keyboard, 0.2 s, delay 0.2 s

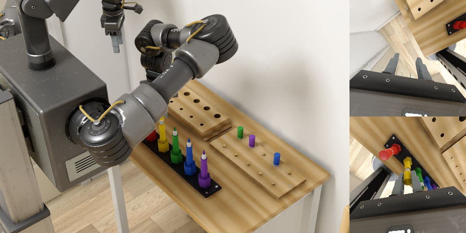R -98 1157 1424, 0 100 0, 99 0 14, 19. L -248 1085 1720, 1 100 0, -11 0 -99, 45. Base. Camera 1316, -3 64 77, 100 5 0

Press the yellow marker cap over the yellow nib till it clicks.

R> f7 x9
